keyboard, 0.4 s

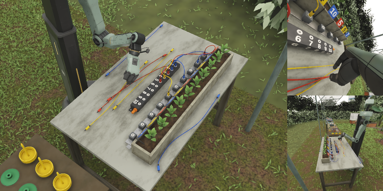R -95 1373 1246, -46 88 -10, 19 -1 -98, 8, tips 19 37 149, 21 76 150, 8 52 90, -13 48 80. Base. Camera 2270, 0 77 63, 100 0 0

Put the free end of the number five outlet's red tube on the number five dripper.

> a64 f18 s43 k8 q16 j20 x1
